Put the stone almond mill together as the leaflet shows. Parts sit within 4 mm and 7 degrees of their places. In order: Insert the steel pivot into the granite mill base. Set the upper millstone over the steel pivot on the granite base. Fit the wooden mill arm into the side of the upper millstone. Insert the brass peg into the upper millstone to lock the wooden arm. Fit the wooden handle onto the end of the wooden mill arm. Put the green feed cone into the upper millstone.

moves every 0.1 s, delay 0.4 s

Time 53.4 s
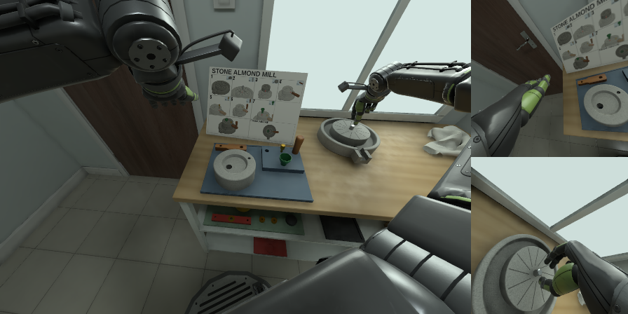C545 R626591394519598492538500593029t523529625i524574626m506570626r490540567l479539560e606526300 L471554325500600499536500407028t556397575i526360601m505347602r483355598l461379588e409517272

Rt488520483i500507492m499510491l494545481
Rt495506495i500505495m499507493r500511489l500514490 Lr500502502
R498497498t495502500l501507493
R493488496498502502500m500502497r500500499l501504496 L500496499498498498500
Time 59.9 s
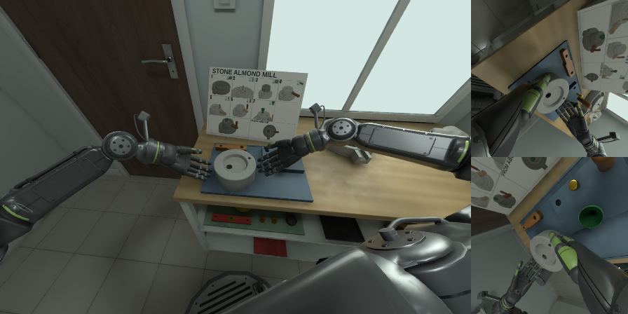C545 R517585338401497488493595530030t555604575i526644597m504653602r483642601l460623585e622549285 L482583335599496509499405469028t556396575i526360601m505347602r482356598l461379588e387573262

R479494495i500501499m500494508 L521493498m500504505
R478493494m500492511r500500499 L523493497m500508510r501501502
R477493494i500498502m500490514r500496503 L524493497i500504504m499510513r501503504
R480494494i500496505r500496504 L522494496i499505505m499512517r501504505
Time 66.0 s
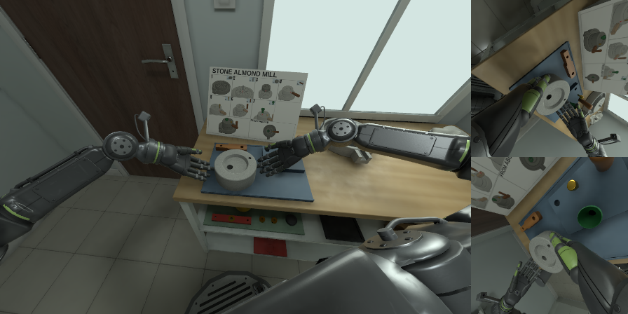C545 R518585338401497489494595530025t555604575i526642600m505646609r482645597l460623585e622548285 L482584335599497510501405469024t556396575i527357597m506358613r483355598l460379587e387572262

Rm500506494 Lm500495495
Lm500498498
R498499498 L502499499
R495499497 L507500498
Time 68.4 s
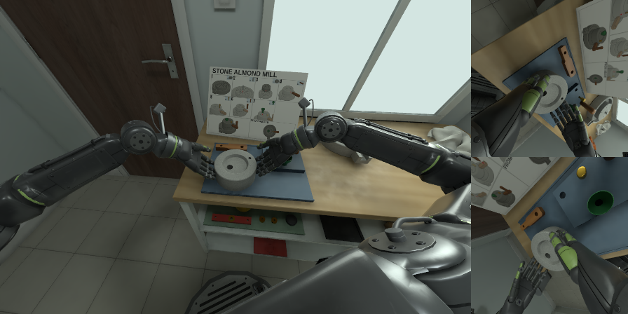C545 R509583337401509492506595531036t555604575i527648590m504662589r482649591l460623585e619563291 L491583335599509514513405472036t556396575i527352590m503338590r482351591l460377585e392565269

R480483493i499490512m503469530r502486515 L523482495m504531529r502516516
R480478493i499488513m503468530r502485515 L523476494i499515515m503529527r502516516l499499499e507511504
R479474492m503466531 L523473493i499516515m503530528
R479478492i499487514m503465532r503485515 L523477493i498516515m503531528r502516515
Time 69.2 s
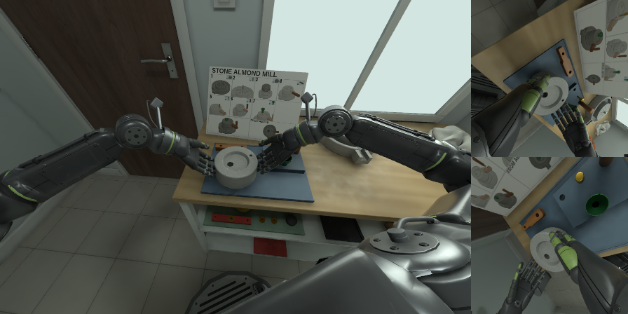C546 R510580336401510492508595530035t555604575i527647592m504660592r481647595l460623585e619561290 L491579335599510514513405472032t556396575i528356596m504341595r482354597l460377585e392563268

Ri499487514 Lm503531527
Ri499486515r504484515 Lm503532527
Ri499485515r504484515 Li497514512l500498498
Ri499484516m504466530r504483515
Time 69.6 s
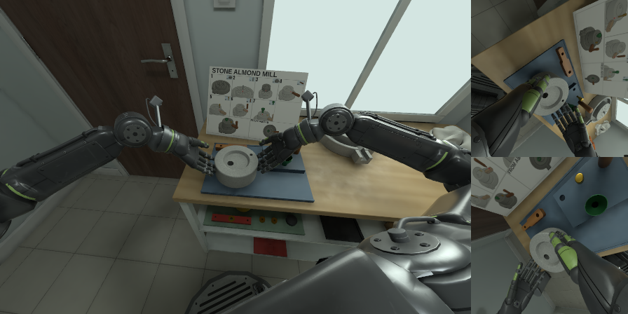C546 R510579336401511492508595530035t555604575i527646593m504660593r481647595l460623585e619561290 L490578335598510514514405472031t556396575i528358598m504342597r482356598l460378587e392562268

Li497513512r503514513
Ri498484516m504466530
Ri498484516r504483515
Ri498484515 Lr503514513
Rm504469527r504484514
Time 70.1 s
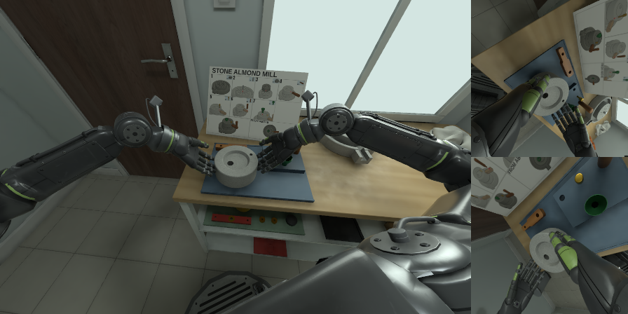C546 R510579336401511493508595530034t555604575i528646594m504659594r482646596l460623585e619561290 L490578335598510514514405472031t556396575i527358598m504343597r482356598l460376585e392562268

Ri497483515r504485514 Lm504532527
R477483493i497484514 L525483494
R478477494i497484515r504484514 L525476495i497513512
R479470497r505485514 L525468498r504514513
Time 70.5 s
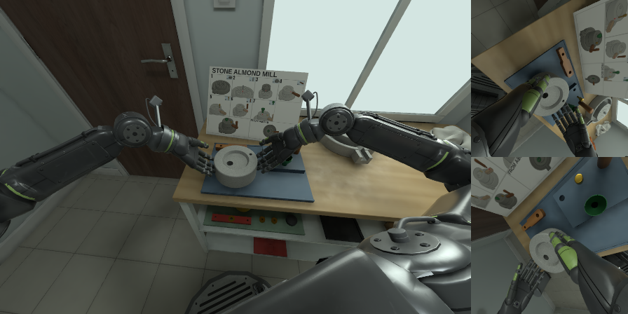C546 R510579336401511493508595530033t555604575i528644596m504658596r482644598l460623585e619561290 L490578335598510514514405472031t556396575i527357597m504342596r482355598l460376585e392562268

R479464500m503469527 L526463500
R480459504i497484514r505486513 L526457504504504484500
R481455506500493516500 L527454507m505532527
R481454508i496484514 L528453509
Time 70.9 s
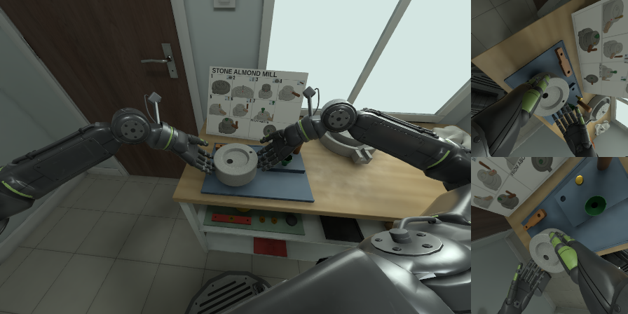C546 R511576337401511493508595530032t555604575i528644597m504658596r482644598l460623585e619561291 L490575336598510514514405472031t556396575i527357597m504342597r482355598l460376585e392561269

R481457507m503469527 L528455509504505485500
R480461506500493516500r505486512 L528458507504504485500
R480464504r505487512 L528462506
R480468502501493516500 L527467504i497512512r504514513e518503513
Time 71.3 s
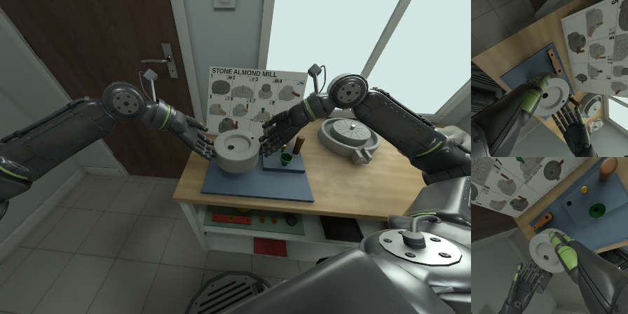C546 R512563342401511492508595530032t555604575i527643597m505658596r482644599l460623585e615564296 L491562340598510516514405472031t556396575i527357597m504342597r482355598l460376585e395555272

R480472501r505487511 L527470503504505484500
R479478498500493516500r505487511 L527476500
Rr505488511 Li496512512
Rr505488511 Li496511511
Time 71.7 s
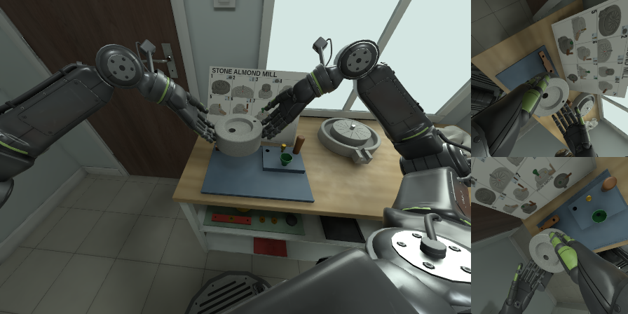C546 R513551348401511491508595530032t555604575i527643597m505658596r482644599l460623585e608565304 L493551346598511517515405473031t556396575i527357597m504342597r482355597l460376585e400547276

Ri496484514
Ri495484515m503469527r505488511 Li496511511
hold
R479489491 L524487494i496511510m504531527
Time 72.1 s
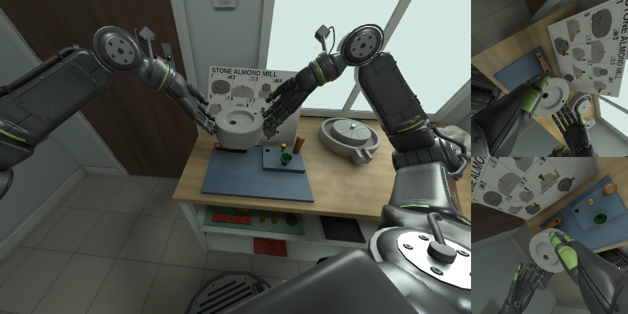C546 R513547350401511490507595530032t555604575i527644596m505658596r482644598l460623585e605564308 L493547348598511517515405473032t556396575i527356597m505342596r483355597l460376585e403544277

Lr503514513
Rr505489511
Li496512511m504533527
Ri495483515
Li496512511
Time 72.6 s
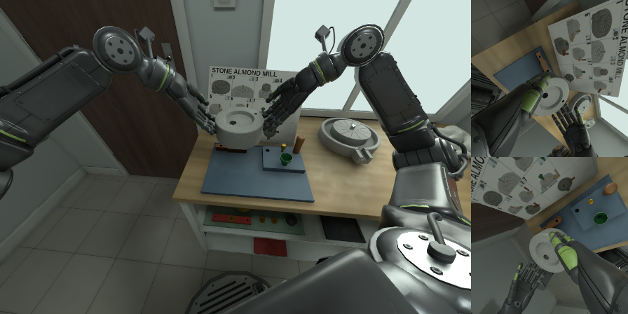C546 R514547350401510490507595530033t555604575i527644596m504658596r482644598l460623585e605564308 L493547348598510517515405473032t556396575i527357597m505342596r483355597l460376585e403544277

Rr506489510 Lm504531527 B500498499
Lr504514514 B499492496
Li496512511 B499483491
Lm504531527 B498475486
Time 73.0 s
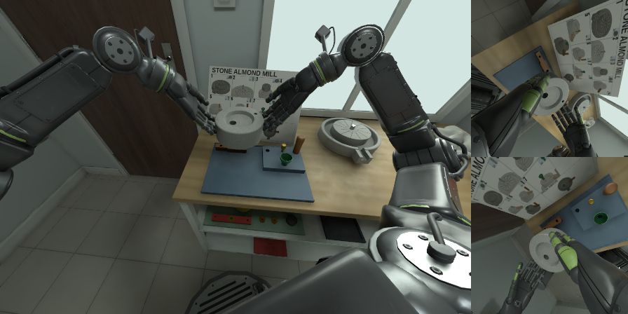C546 R514547350401510490507595530033t555604575i527644596m504658596r482644598l460623585e605564308 L493547348598510517515405473032t556396575i527357597m504342596r482355597l460376585e403544277

Rr506490509 Lr504516515 B498467482
Rr506491509 L528488494i496513512 B497460479
B496454477
Li496513513 B496449474
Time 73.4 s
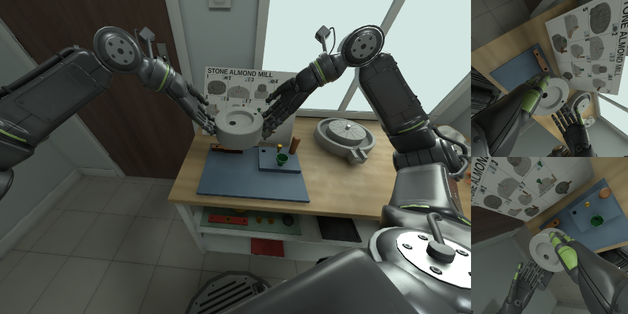C545 R514547350401510490507595530032t555604575i527643597m504658596r482644599l460623585e605565308 L493546348598510517514405473032t556396575i527356596m504341595r482354596l460376585e403544277

Lr504515514 B496445471
B495442468
Ri496483515r506491509 B494439467
Lr504516514 B494438467
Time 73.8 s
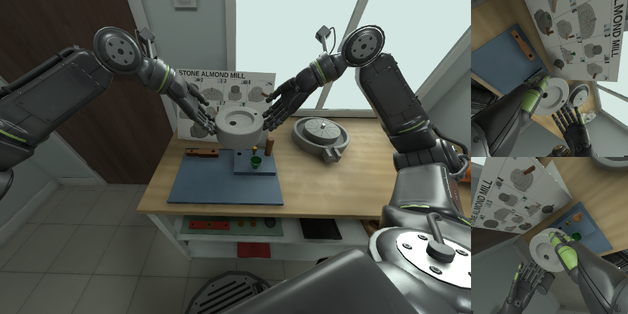C546 R514547350401510490507595530032t555604575i527644597m504658596r482644598l460623585e602565307 L493547348598510517514405473032t556396575i527356596m504342595r482354597l460376585e400544275

R479489491 B495438467
Li496514513r504516515 B495439468
Rr506491509 B495441469
Lr505516515 B495444471
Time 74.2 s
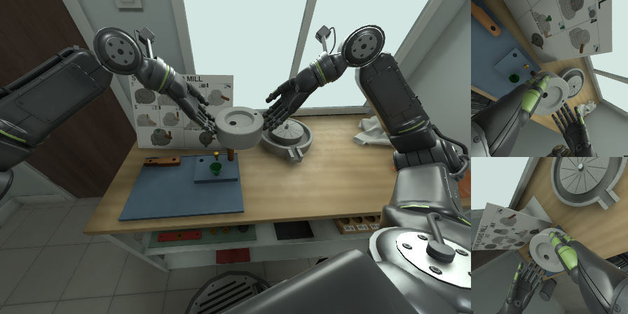C546 R514547350401510490507595530032t555604575i527644597m504658596r482644598l460623585e606565307 L493547348598510517514405473032t556396575i527356596m504342595r482354597l460376585e403544277

B495448473
Rr506491509 B496454476
Lr505517515 B497460479
Rr506491508 B498466482
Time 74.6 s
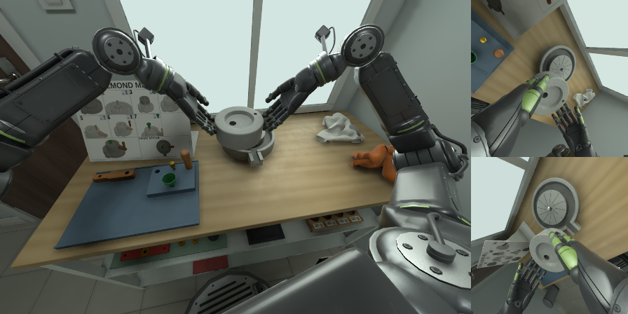C546 R513547350401510490507595530032t555604575i527644597m505658596r482645598l460623585e601565308 L493547347598510517514405473032t556396575i527356597m504342596r482355597l460376585e399544274

Ri496482515 B498474486
B499482490
Rr505491509 B499490495
Rr505490510
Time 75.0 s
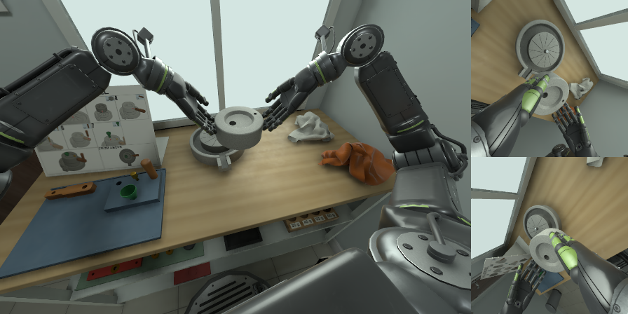C546 R513547350401510490507595530032t555604575i527644597m505658596r482645598l460623585e602564308 L493546347598510517514405473032t556396575i527356597m504342596r482355597l460376585e399544275

Lm504531527
Rm502469527r505491510
Rr505491509 Lr505516514
Li497513512
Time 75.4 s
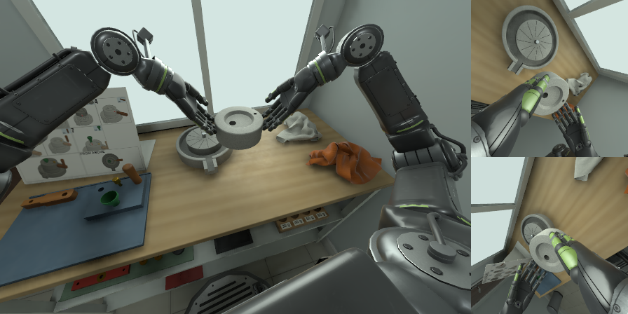C546 R513547350401510490507595530032t555604575i527643596m505658596r483645597l460623585e604564308 L492547347598510517514405473032t556396575i527357597m504342596r482355598l460376585e401544276

hold
Ri496482516
hold
Rr505492509 Lm503531527
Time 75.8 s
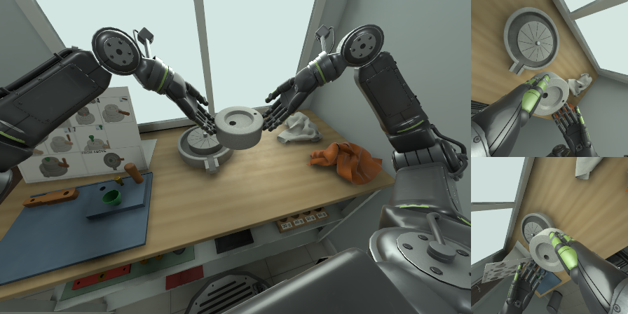C546 R514547350401510490507595530032t555604575i527643597m505658596r483645598l460623585e605565308 L493547348598510517514405473032t556396575i527357597m504342596r482355597l460376585e403544277

hold
Ri495482516
Rr505490509
R476489493r505489510 L522487496504505485500
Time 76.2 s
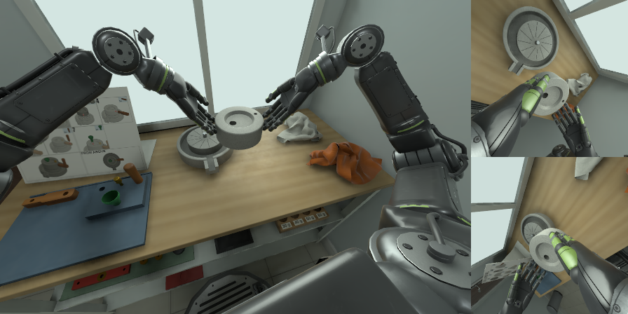C546 R514547350401510490507595530032t555604575i527644596m505658596r483645598l460623585e605565308 L493547348598510517514405473032t556396575i527357597m504342596r482355597l460376585e402544277

R470488497r505490509 L517486500
R462488503500492515500i496481516r505492508 L510486505504504485500
R455490508499491515500i496481517 L503489510503503485500i497512511
R449493512499491516500 L497492515503502485500
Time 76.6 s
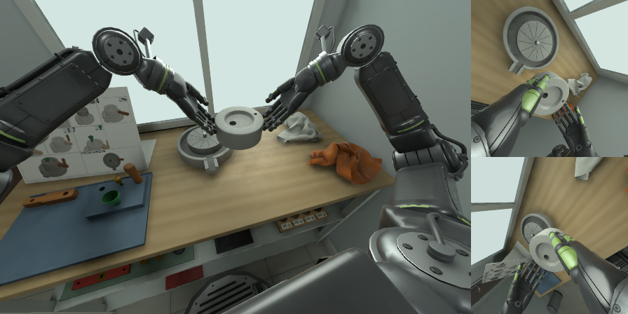C546 R513547350401510490507595530033t555604575i526644596m504658596r482645598l460623585e605565308 L493547348598510517515405473031t556396575i527357597m504342596r482355597l460376585e402544277

R444496516499491516500 L493494519504502484500
R440498518499490515500 L491496521504501485500
R439499517498490515500 L491497522504501485500
R441500514498491515500 L494498520504502485500
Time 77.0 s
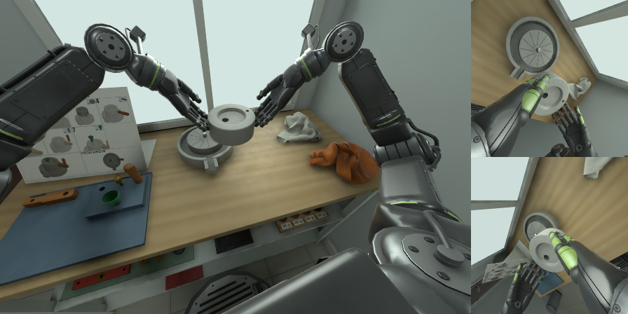C546 R506547356401510488506596529033t555604575i526644596m504658596r482645597l460623585e598565314 L486547353597510520516405475032t556396575i527357597m504342596r482355597l460376585e402544277

R445500510498491516500 L499499518505502485500
R450500506498491516500i496480517 L504499515505502485500
R455500502 L509499512
R459500498499493515500 L514498509506504484500i497512511
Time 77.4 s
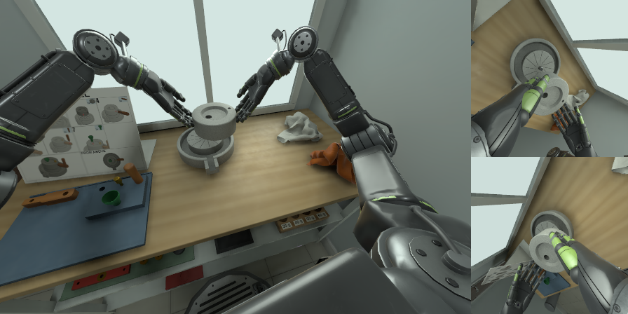C546 R491551367402510482505596527033t555604575i527644596m504658596r482645597l460623585e582566323 L471550363596510526517404477032t556396575i527357597m504342596r482355597l460376585e402547276

R465500494 L519498506
R469496490 L524496502506505485500m504531527r506516515
R473492487 L528491499
R475488485498493516500 Li497512512
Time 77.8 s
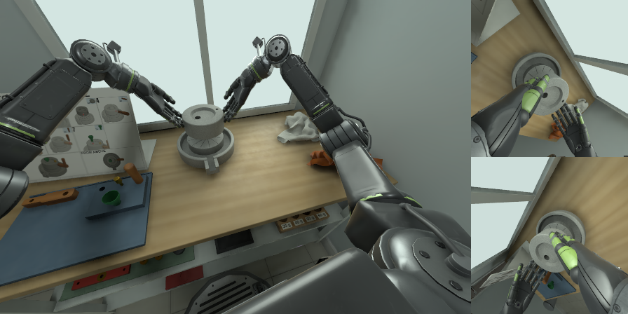C546 R480557375403510478504596527033t555604575i527644597m505658596r483645597l460623585e570566328 L461556371595511529518404479032t556396575i527357597m504342596r482355597l460376585e404549278

Ri495480517m501469527 Lm503531527
R475486485
hold
hold
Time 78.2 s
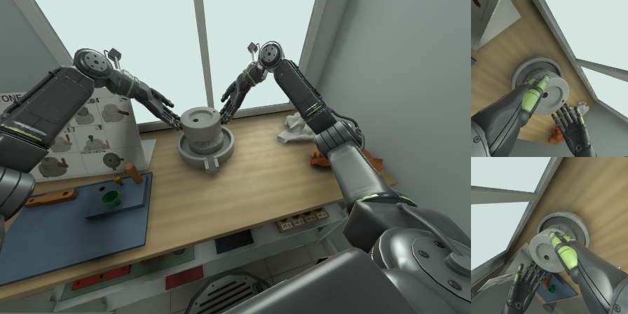C546 R478560377403510478504596527032t555604575i527644597m505658596r483645597l460623585e567567328 L459560372595511530518404479032t556396575i527357596m505342596r483355597l460376585e404551278

hold
Lr505517516
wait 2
R478487485 L529486498r505516515
R481488485498493515500i495480516 L529487497507505484500r505515514
R482490485 L530490497507504484500m502531527
R481492486498493514500m501469527 L530492497
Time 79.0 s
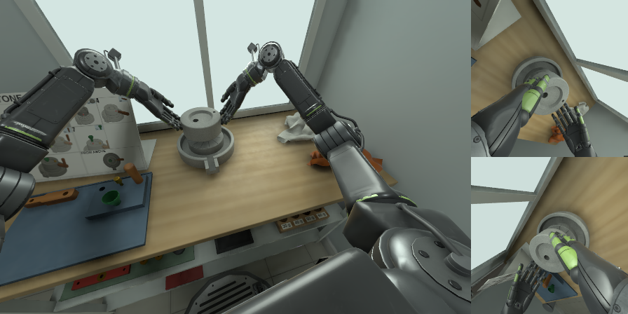C546 R478560377403510478504596527032t555604575i527644597m505658596r483645597l460623585e567567328 L459560372595511530518404479032t556396575i527356597m505342596r483355597l460376585e404551278

R479494486 L529493497506504485500i496512511
R477495486i496480517 L528494498e506516503
R477496486i496479517r504492508 L527494498
R477496486 L527493498r505516514
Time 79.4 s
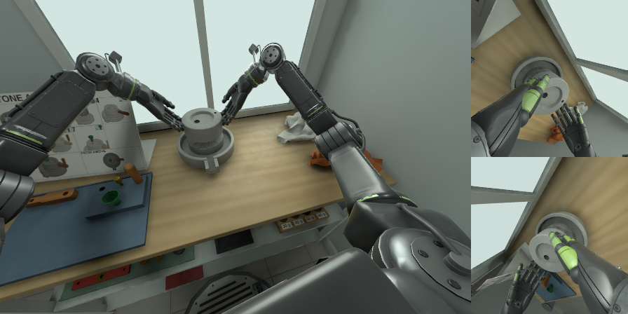C546 R479562377403510477504596527032t555604575i526643597m504658596r483645598l460623585e568567328 L459561372595509531516404479032t556396575i527357597m505342596r483354597l460376585e403552277

R477495486i496480517 L527493498
R477494486 L527493498
R477495485 L527493498r505517514
R476495485 L527493497i497511511
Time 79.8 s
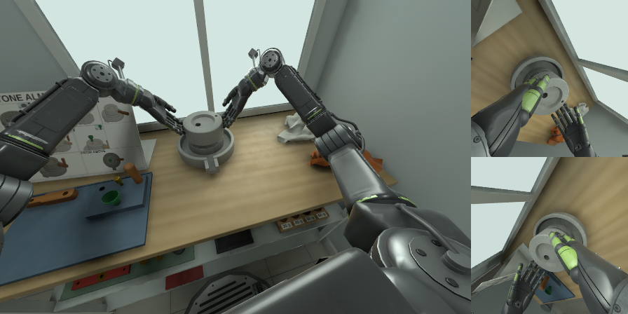C546 R480565377404511476504596527032t555604575i526643597m504658596r482645598l460623585e568569327 L460564372594509532516404479032t556396575i527357597m505342596r482355597l460376585e402554277

R476495485 L527493497
R476496486 L527494498m502531527r504516514
Rm501468527r504493507 L528494499i496510510m501532526r504516514
R476495487i496481516 Lm501532526
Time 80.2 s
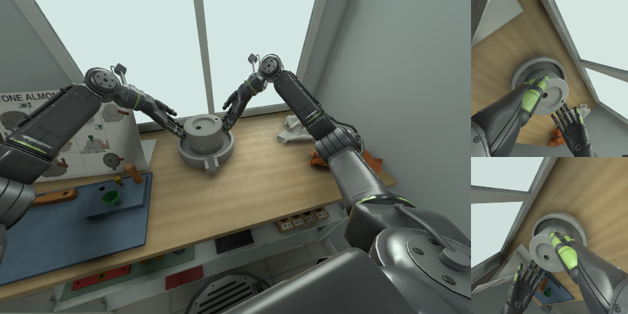C546 R479568377404511476504596527032t555604575i526643597m504658596r482644598l460623585e569571327 L459568372594509532516404479031t556396575i527357597m505342596r483355597l460376585e402556276

Ri496482515m501468526r503495506 Li495510509r503515513
Rr503495505 Lr503514512
Ri495483514r503496504 Lm500531525r503513512
Ri495484513r503495505 Li495508507
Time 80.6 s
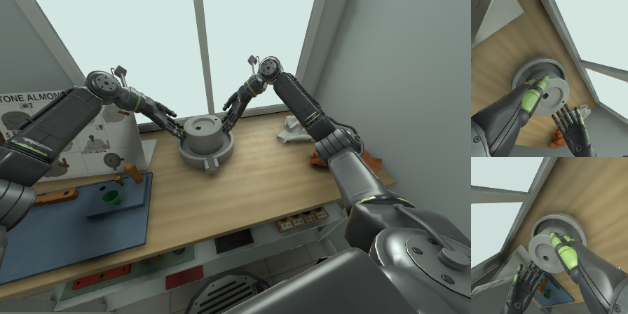C545 R479569378403512477505596528031t555604575i527642598m505657598r483643600l460623585e569572328 L459569372594509533517404478030t556396575i528359599m505344599r483357599l460376585e401557277

R477494487i495485513r503497503 L528492499i495507506r503512511
R484496489m500468525r502497503 L521494497i495506505
R492497492i495486512 L512496495i495505505
R499498495i494487511r502499501 L504497494i495505504r503510509
R505499497i494488510m500471522 L499498494r502510508
R509499499m500475519r498504496 L493498493i499501500r502505504
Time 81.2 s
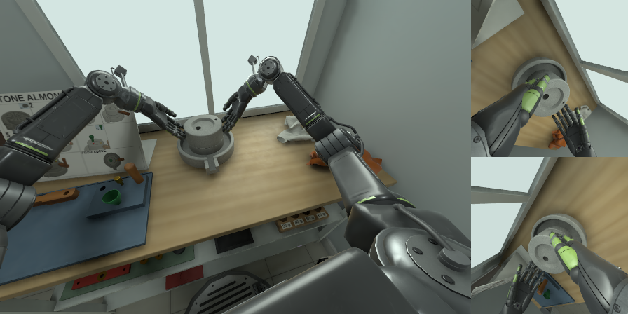C545 R480569378404512476505596528030t555604575i527641599m505656599r483642600l460623585e569572328 L458569372594510533517404478029t556396575i527360600m505345599r483358600l460376585e401556277

R512498501i497495504r497504495 L489497493i503494495m499525517r501502501
R513495501i500502498m500480513 L488495493i504492493r498491492
R512493502i504512490m500487508 L489493494i504494494m498515508r497488489
R507495501i505513489m500496502 L493495496i502497497m498505503r497489490
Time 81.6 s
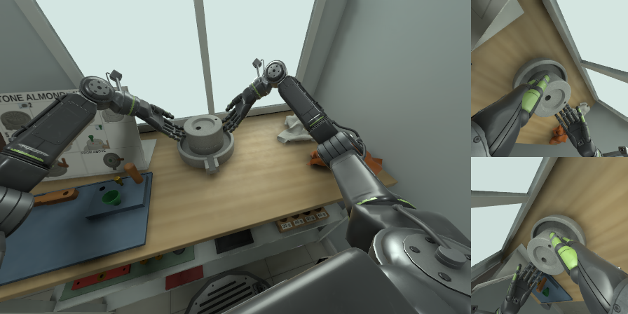C546 R484571379404506474499596527021t555604575i524632608m504647608r485640602l460623585e571574326 L455570370595504530511404476023t556396575i522365604m506352607r485366608l460376585e399560274

Rm500509495 Lm499497499
R500499499i502506494m500519487 Lm500481488
Ri501504496m500519486 Lm500480486r500499499
R500497499m500514488 L499497499m501483487
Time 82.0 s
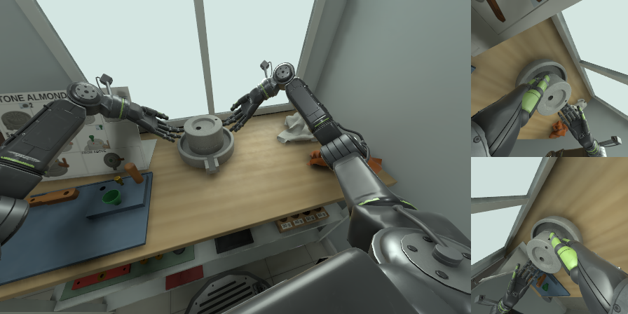C545 R490569380404500472492596525010t555603575i522631608m504626624r483644598l460623585e573575326 L449569369596497528505404474016t556396575i526358598m505374623r484361603l460376585e397562273

R500489499m500510491 L499489499m500490491
R500480499m500507492 L500481498m500492492
R500475498e498485504 L500476498e501484504
R500475498 L500474498
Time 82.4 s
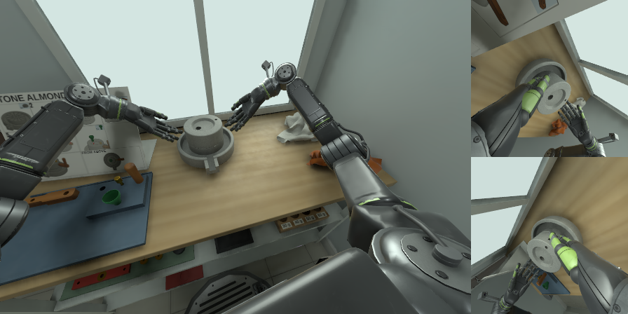C545 R490569381404498471491596525024t555603575i527643598m504642613r482644597l460623585e573575326 L449568368596495528503404473023t556396575i527356597m504359614r482355598l460376585e396563273

R500477499m500501499 L500477499
R499481499 L500481499
R499489499 L499488499
hold
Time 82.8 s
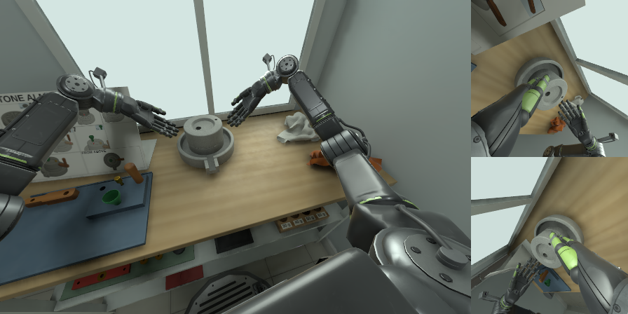C545 R490563381404498471490596525029t555604575i527644597m504652603r482644597l460623585e572571327 L449562368596495528503404473029t556396575i527356597m504347603r482355597l460376585e397559273

R500498498
hold
Ri500501498
Rt511493504i500497504m500498503r500499502
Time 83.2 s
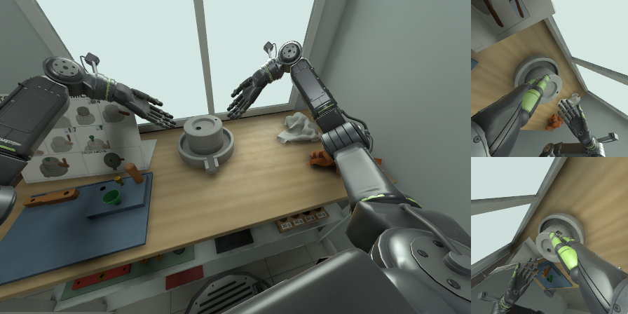C545 R490555381404498471491596525030t555604575i527644597m504653602r482644597l460623585e571567328 L449555369596495528503404474030t556396575i527356597m504346602r482355597l460376585e397555274

Rt523468520i499485514m501487512r501480516l500492507
Rt514438538i498473521m502473519r504427519l506457520
Rt480414545i498473519m502460519r507401485l515424501
Rt442413530m501469512r506422455l517429471
Rt449446514i499487507m500480505r504467454l506458460
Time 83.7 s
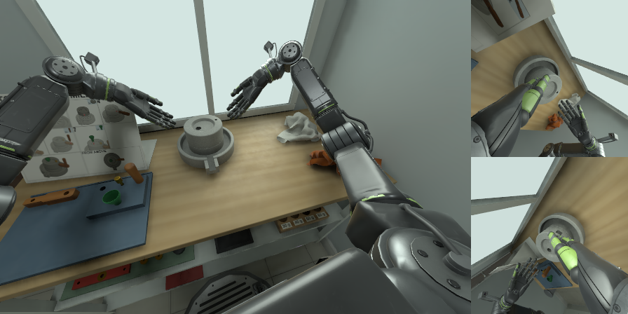C545 R490555381404498471490596525032t561600577i527641600m504652603r483644599l460623585e571567328 L449554369596495528503404473030t556396575i527356597m504346602r482355597l460376585e397555274

Rt465470499l506490471
Rr500499493l504499492
Rt494494498r500500495l502500495
B500501506
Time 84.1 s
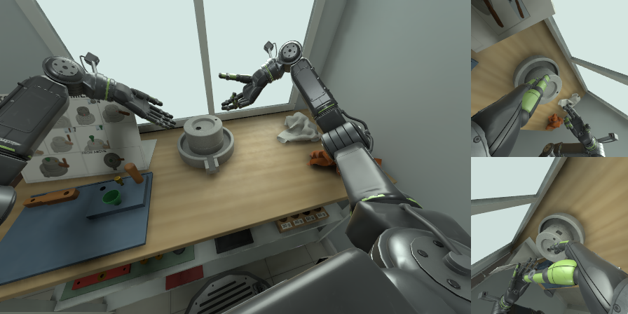C545 R490555381404498471490596525081t551518624i525614621m506614624r489545592l472549590e571567328 L448555369596495528503404473030t556396575i527356597m504346602r482355597l460376585e397555274

Rr500500498 B499504516
Rr500500499 B498507529
B496510540
B496512550
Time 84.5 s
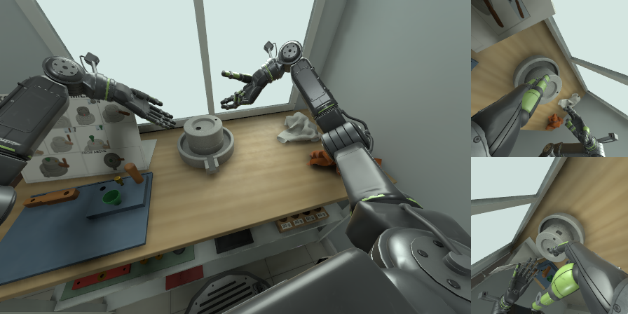C545 R490555381404498471490596525096t516488623i524604625m506607626r490540568l479538561e571567328 L448555369596495528503404474030t556396575i527356597m504346602r482355597l460376585e397555274

B495514558
B494516565
B494517571
B494518575
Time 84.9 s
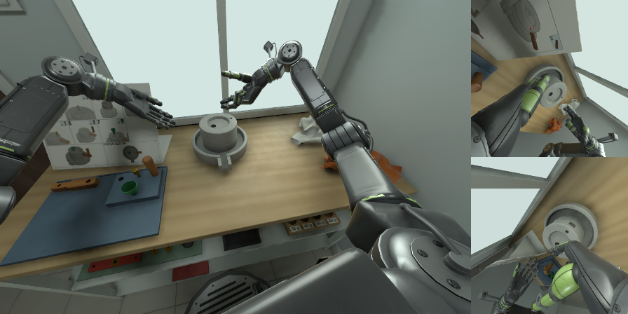C546 R490555380404498471490596525096t515488623i524604625m506606626r490540566l479539560e571567328 L448555368596495528503404474030t556396575i527356597m504346602r482355597l460376585e397555273

B493519577
B493519577
B493518576
B494517572
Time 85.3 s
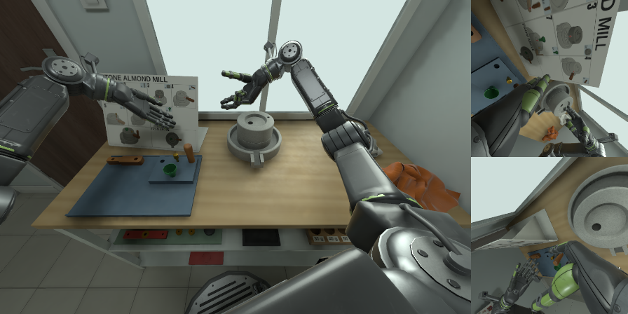C545 R490555381404498471490596525096t515488623i524604625m506606626r490540566l479539560e575567326 L448554368596495528503404473030t556396575i527356597m504346602r482355597l460376585e400555278

B494516566
B495514560
B496512552
B497510542
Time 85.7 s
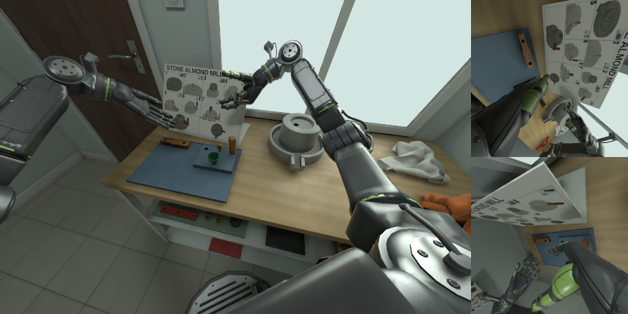C545 R490555381404498471491596525096t515488623i524604625m506606626r490540566l479539560e575567327 L449554368596495528503404473030t556396575i527356597m504346602r482355597l460376585e400555277

B497508531
B498505520
B499502509
hold
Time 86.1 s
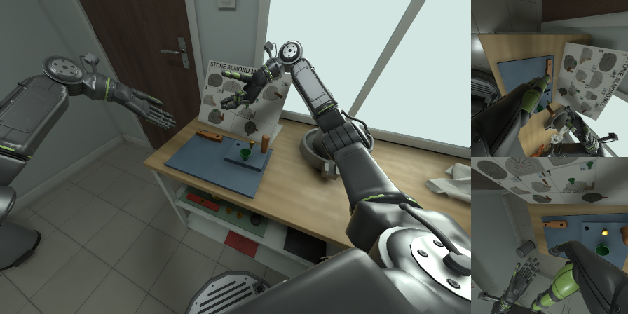C545 R490555381404498471491596525096t515488623i524604625m506606626r490540566l479539560e574567327 L449554369596495528503404473030t556396575i527356597m504346602r482355597l460376585e399555276

hold
hold
hold
hold
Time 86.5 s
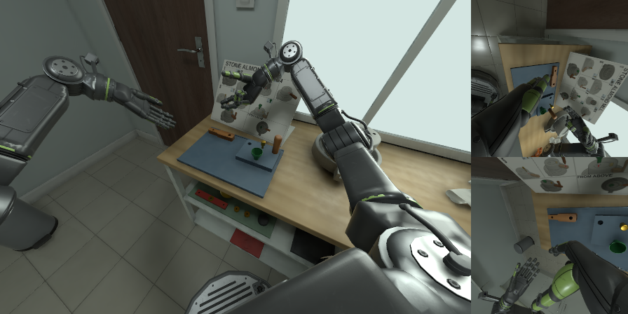C545 R490555381404498471491596525096t515488623i524604625m506606626r490540566l479539560e571567328 L449554369596495528503404473030t556396575i527356597m504346602r482355597l460376585e398555274

R499501500502499496500t500515501i500489500m500489499
R499503502503497492500t500516501i500488500m500488499
R497506504504496488500t500514501i500489500m500489500
R496509505506496486500t500512500i500489500m500487500
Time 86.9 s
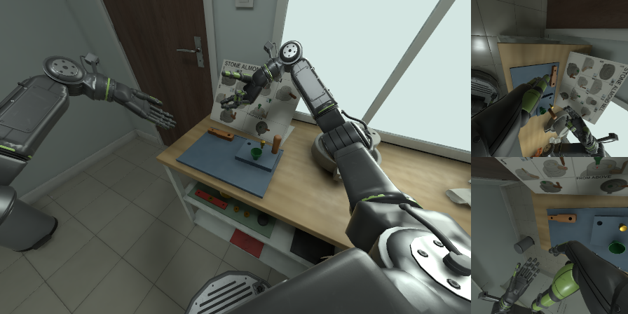C545 R490555381404498471490596525096t515488623i524604625m506606626r490540566l479539560e571567328 L449555369596495528503404474030t556396575i527356597m504346602r482355597l460376585e397555274

R496511505507495485500t500507500i500487500m500487500
R497512505507495484500t500506500m500488500
R497512505507495484500t500504500i500495500m500495500
R497512505508495484500t500504500m500496500
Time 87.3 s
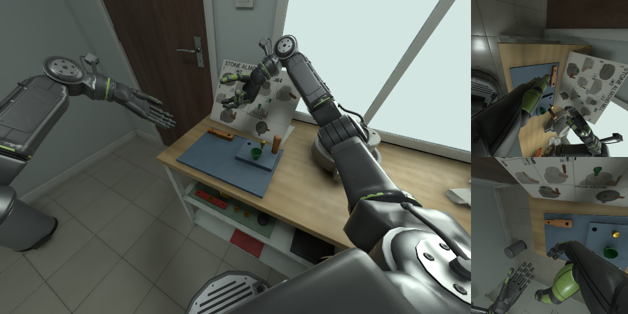C545 R490558382406512467502595530074t515504624i524592625m506594625r490540566l479539560e568563329 L448555369596495528503404473030t556396575i527356597m504346602r482355597l460376585e397555274

R496512505508495484500t500499500m501500500
R496513505509495484500t500505500i500496500m500496500l500501499
R496513504509495485500t499500500i500499500m501500500l500501500
R496514504509495485500t500508499i500496499m500496499r500501499l500500499
